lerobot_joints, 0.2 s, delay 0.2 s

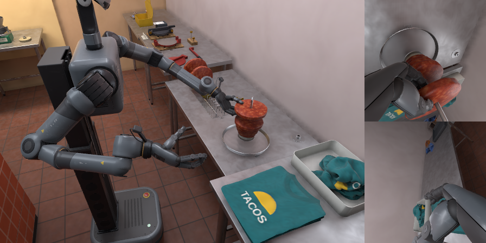R joints -56 16 39 138 -93 22 -109, 360 -426 1199, 92 39 8, 38 -82 -42, 96, tips 17 -13 122, 29 106 123, 6 107 125, -18 107 121. L joints 49 39 -70 68 -46 8 -70, 714 -2 1022, 65 -73 19, -13 13 98, 16, tips 16 -31 123, 25 -63 124, 6 -64 124, -14 -64 120. Torso joints 774. Base. Camera 225 -1040 1775, 13 78 -61, 98 -18 -2
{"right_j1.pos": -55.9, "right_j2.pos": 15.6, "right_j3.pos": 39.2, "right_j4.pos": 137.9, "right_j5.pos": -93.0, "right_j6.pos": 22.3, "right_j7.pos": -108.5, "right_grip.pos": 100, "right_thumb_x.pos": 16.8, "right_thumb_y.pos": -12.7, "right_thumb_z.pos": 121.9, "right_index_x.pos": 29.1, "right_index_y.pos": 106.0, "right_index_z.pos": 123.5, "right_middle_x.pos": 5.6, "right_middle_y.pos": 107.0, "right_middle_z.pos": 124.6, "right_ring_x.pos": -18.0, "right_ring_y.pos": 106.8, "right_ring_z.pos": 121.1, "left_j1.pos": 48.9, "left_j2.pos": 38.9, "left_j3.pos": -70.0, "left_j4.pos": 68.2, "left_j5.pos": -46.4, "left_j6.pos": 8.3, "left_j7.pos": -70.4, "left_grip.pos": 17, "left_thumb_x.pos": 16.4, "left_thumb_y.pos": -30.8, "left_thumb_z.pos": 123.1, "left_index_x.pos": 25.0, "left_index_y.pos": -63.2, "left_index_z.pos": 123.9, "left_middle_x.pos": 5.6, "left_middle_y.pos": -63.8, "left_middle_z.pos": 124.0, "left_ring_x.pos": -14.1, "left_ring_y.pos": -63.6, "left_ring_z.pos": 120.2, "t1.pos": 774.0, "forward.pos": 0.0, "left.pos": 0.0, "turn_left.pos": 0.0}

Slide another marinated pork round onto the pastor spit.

{"right_j1.pos": -56.0, "right_j2.pos": 15.5, "right_j3.pos": 39.1, "right_j4.pos": 137.9, "right_j5.pos": -92.6, "right_j6.pos": 22.4, "right_j7.pos": -109.0, "right_grip.pos": 100, "right_thumb_x.pos": 16.8, "right_thumb_y.pos": -12.7, "right_thumb_z.pos": 121.9, "right_index_x.pos": 29.1, "right_index_y.pos": 105.9, "right_index_z.pos": 123.5, "right_middle_x.pos": 5.6, "right_middle_y.pos": 107.0, "right_middle_z.pos": 124.6, "right_ring_x.pos": -18.0, "right_ring_y.pos": 106.8, "right_ring_z.pos": 121.1, "left_j1.pos": 54.7, "left_j2.pos": 41.6, "left_j3.pos": -77.7, "left_j4.pos": 69.4, "left_j5.pos": -46.3, "left_j6.pos": 7.8, "left_j7.pos": -63.7, "left_grip.pos": 5, "left_thumb_x.pos": 16.4, "left_thumb_y.pos": -32.7, "left_thumb_z.pos": 123.1, "left_index_x.pos": 25.0, "left_index_y.pos": -62.2, "left_index_z.pos": 123.9, "left_middle_x.pos": 5.6, "left_middle_y.pos": -62.8, "left_middle_z.pos": 124.0, "left_ring_x.pos": -14.2, "left_ring_y.pos": -62.2, "left_ring_z.pos": 119.9, "t1.pos": 774.2, "forward.pos": 0.0, "left.pos": 0.0, "turn_left.pos": 0.0}
